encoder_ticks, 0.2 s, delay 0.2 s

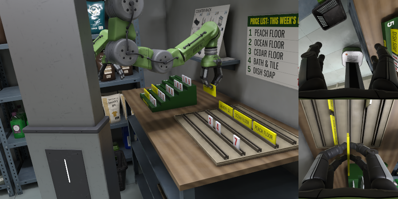R joints 48 -11 68 56 117 150 -45, 364 -513 168, -1 0 -100, -42 91 0, 0, tips 19 -8 146, 18 8 146, -18 8 146, -18 -8 146. L joints -10 45 0 64 55 -142 155, 639 102 167, 0 0 -100, 0 -100 0, 126, tips 18 74 147, 18 -74 147, -18 -74 147, -18 74 147. Torso joints 793. Base. Camera -842 -469 503, 93 21 -31, 19 -98 -9
2592,1921,2826,2687,3383,3757,1540,0,19,-8,146,18,8,146,-18,8,146,-18,-8,146,1937,2566,2053,2775,2678,432,3813,126,18,74,147,18,-74,147,-18,-74,147,-18,74,147,793,0,0,2048

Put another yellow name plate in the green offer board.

2447,1889,2950,2589,3398,3756,1684,0,19,9,137,18,-15,133,-18,-17,133,-18,16,133,1937,2577,2025,2792,2676,435,3811,126,18,74,147,18,-74,147,-18,-74,147,-18,74,147,795,0,0,2048
